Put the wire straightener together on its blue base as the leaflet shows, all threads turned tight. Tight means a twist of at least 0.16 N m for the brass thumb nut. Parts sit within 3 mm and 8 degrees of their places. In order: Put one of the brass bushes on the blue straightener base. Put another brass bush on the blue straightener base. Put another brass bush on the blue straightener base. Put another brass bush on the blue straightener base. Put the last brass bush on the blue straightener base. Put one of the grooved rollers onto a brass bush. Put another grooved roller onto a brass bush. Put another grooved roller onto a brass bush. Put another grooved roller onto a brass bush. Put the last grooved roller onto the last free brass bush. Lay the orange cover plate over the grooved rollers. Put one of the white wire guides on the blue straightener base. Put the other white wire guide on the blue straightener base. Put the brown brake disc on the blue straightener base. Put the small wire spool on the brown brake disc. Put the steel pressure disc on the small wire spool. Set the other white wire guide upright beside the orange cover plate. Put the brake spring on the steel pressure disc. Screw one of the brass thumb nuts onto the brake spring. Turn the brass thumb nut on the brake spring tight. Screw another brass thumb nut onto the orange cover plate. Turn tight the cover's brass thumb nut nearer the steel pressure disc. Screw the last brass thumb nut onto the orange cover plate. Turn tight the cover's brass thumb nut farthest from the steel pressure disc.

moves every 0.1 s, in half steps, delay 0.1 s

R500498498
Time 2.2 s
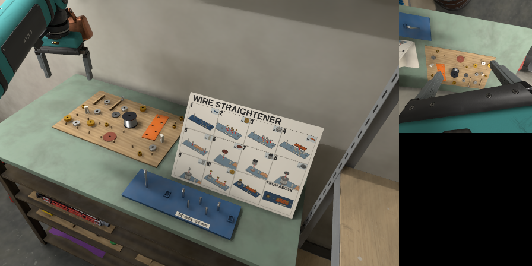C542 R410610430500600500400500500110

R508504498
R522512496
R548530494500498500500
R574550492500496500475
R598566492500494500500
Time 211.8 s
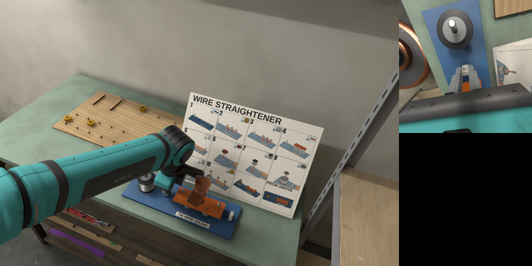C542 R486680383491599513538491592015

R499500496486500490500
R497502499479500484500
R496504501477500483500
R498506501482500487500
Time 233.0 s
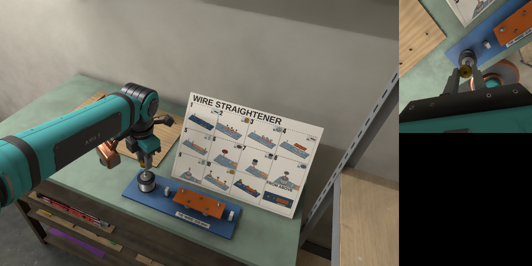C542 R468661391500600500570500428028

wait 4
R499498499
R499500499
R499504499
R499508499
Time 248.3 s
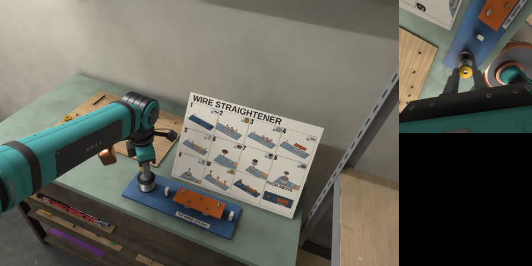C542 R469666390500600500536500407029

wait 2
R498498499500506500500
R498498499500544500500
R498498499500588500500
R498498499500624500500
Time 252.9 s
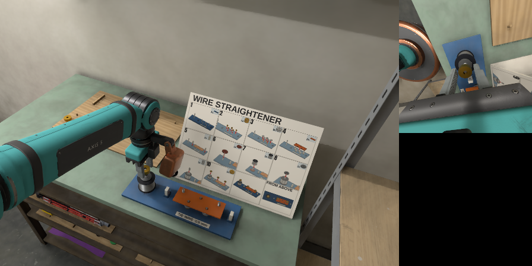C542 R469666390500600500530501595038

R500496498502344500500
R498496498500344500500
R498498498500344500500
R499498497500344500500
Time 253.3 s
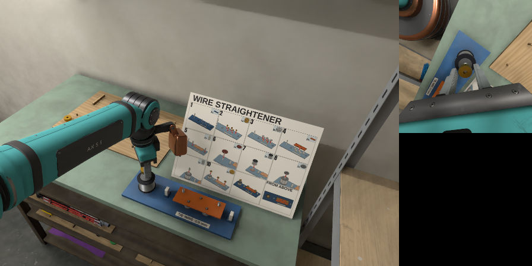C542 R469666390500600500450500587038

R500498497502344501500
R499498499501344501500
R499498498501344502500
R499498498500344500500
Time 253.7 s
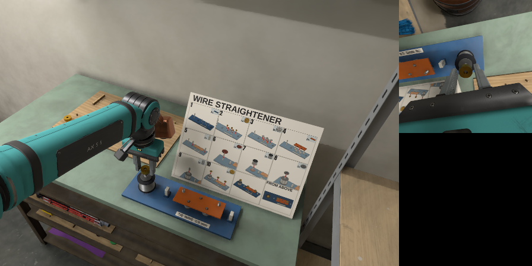C542 R469666390500600500402500522038

R500498498502344500500
R498498498502342500500
R499498498500342500500
R498498499500344500500
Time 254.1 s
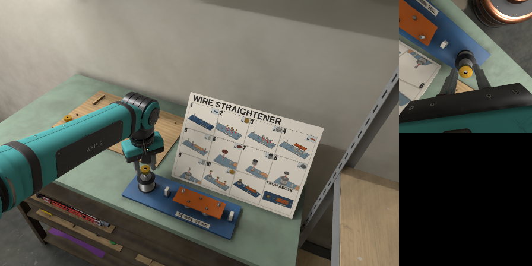C542 R469666390500600500418500443038

R498498499500350500500
R500498500500386500500
R499496498500430500482
hold
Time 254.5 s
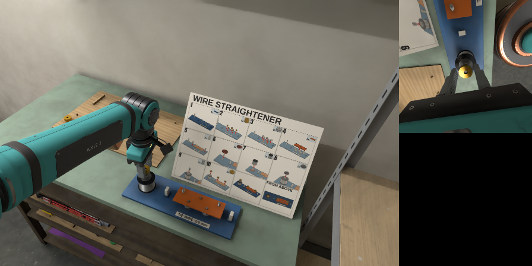C542 R469666390500600500478500403038

hold
hold
hold
hold
R500498500500546500500
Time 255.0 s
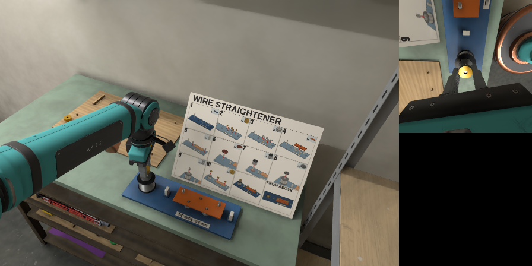C542 R469666390500600500486500401029

R500498500500592500500
R500498500500632500500
R500498500500648500500
R500498500500654500500
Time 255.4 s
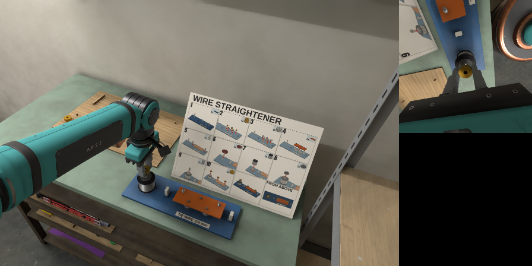C542 R469666390500600500453500412029

R500498500500656500500
R500498500500658500500
R500498500500658500500
R500498500500658500500
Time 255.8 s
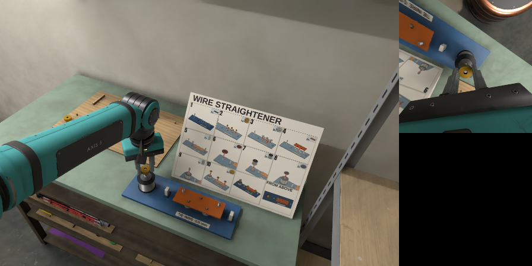C542 R469666390500600500404500473029

R500498500500658500500
R500498500502658500500
R500498500502658499500
R500498500502658499500
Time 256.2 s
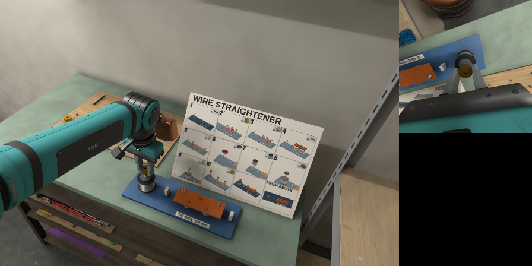C542 R469666390499600500415500553029

R500498500500658500500
R500498500500658500500
R500498500500658500500
R500498500500658498500
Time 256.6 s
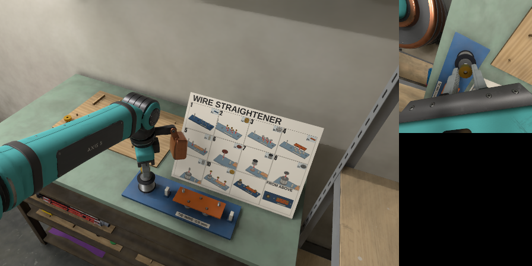C542 R469666390499600500482500598029

R500498500500658498500
R500498500500658500500
R500498500500658500500
R500498500500658500500
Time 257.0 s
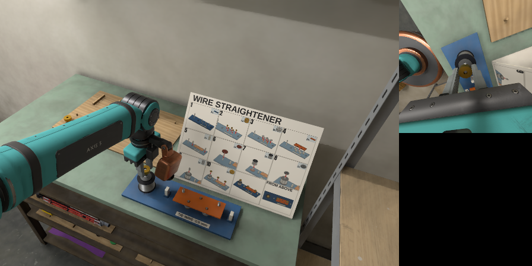C542 R469667390500600500560500580029

R500498500500658500500
R500498500500652500500
R500498500500616500500
R500498500500572500510
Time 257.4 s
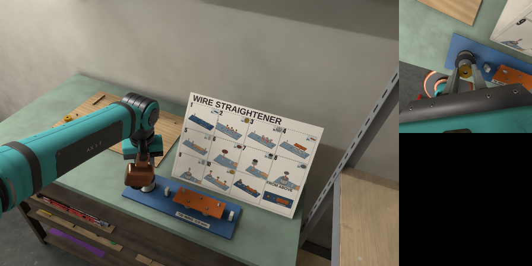C542 R469667390500600500599500510029

R500498500500534500508
hold
hold
hold
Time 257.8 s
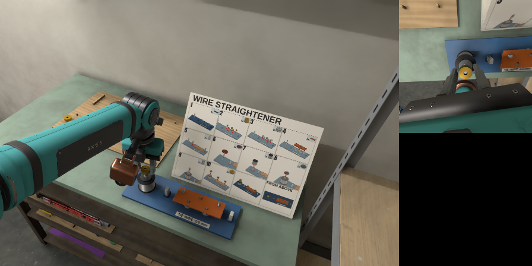C542 R469667391500600500598500479037

hold
R499498496500454500500
R499498496500410500500
R498498498500372500500
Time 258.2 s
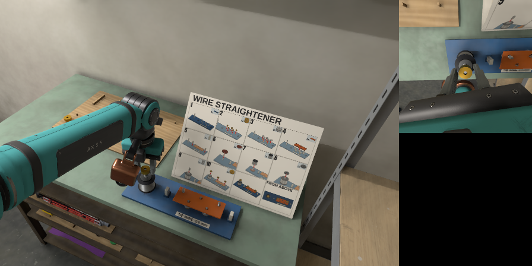C542 R469667391500600500599500488037

R498498498500356500500
R498498500500352500500
R499496497500350500500
R499496497500348500500
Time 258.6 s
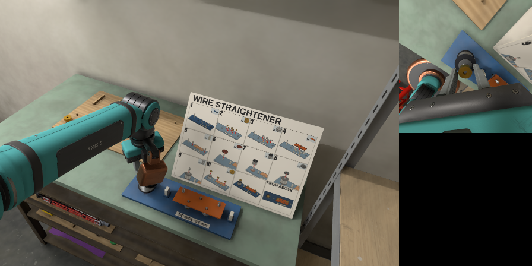C542 R469667390500600500581500558037

R498496499500348500500
R499498498502348499500
R499498498502348499500
R500498498502348500500
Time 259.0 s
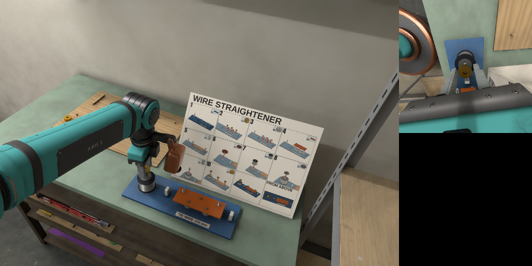C542 R469667391500600500514500599037

R500498498500348500500
R498498498500348500500
R499498497500348500500
R499498497502348501500
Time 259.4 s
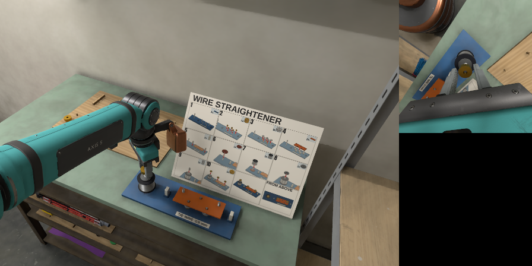C542 R469667391500600500439500579037

R499498499501348501500
R499498498501348502500
R499498498500348500500
R500498498500350500500
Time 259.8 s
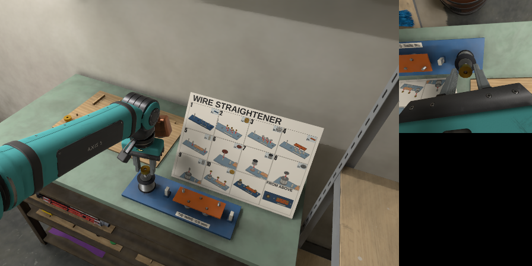C542 R469667390500600500401500510037

R500498498500350500500
R498496498500348500500
R498496499500348500500
R498496499500348500500
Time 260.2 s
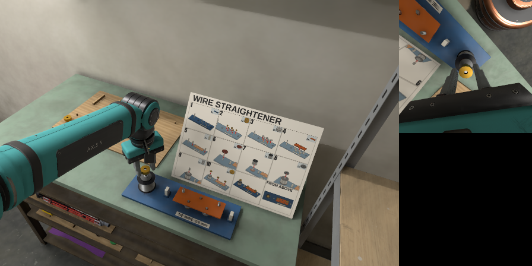C542 R469667390500600500423500436037

R499498499500348500500
R499498498500348500500
R499498498500348500500
R500498498500376500500
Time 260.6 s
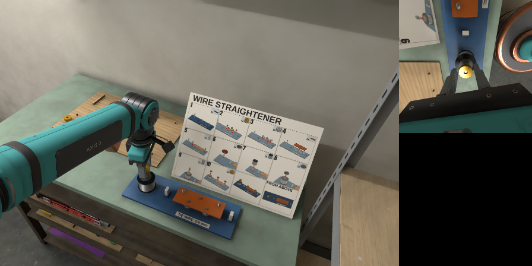C542 R469666390501600500493500400037

R500498498500420502483
hold
hold
hold
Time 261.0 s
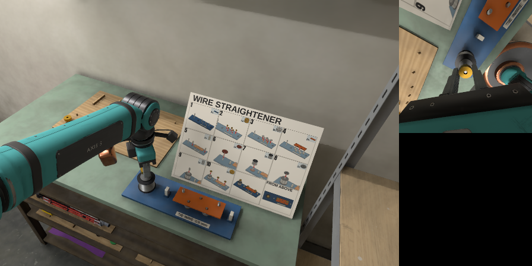C542 R469666390500600500537500407029

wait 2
R498498499500506500500
R498498499500544500500
R498498499500588500500
R498498499500624500500
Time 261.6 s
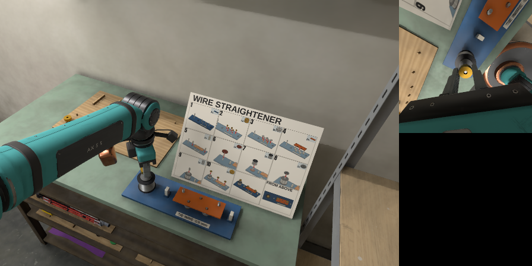C542 R469666390500600500533500406029

R498498500500642500500
R498498500500650500500
R500498500500652500500
R500498500500654500500
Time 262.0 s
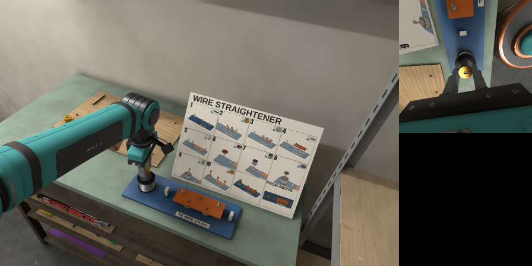C542 R469666390500600500466500406029

R500498500500654500500
R500498500500654500500
R500498500500652500500
R500498500500652500500
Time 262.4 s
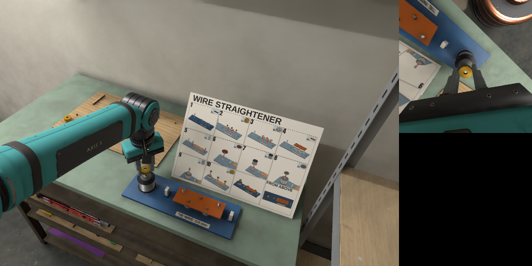C542 R469667390500600500409500459029

R500498500500652500500
R500498500500654500500
R500498500500654500500
R500498500502654499500
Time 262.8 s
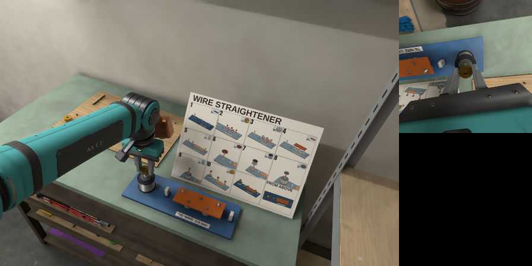C542 R469667390500600500407500537029

R500498500502654499500
R500498500501654499500
R500498500500654500500
R500498500500650500500
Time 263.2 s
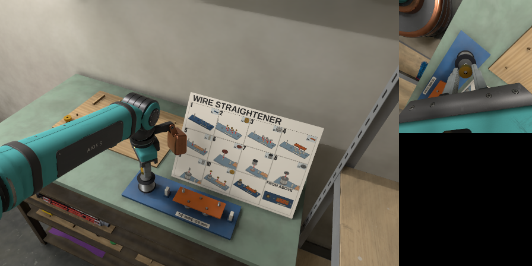C542 R468667390500600500463500593029

R500498500500642500500
R500498500500628500500
R500498500500606500500
R500498500500582500500
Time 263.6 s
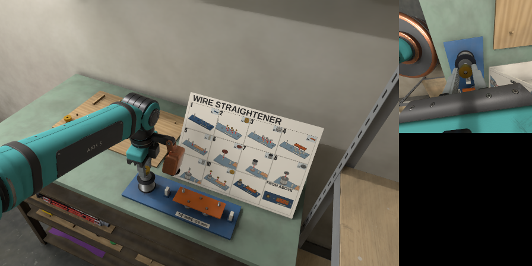C542 R468667390500600500537500593029

R502498499500552500500
hold
hold
hold
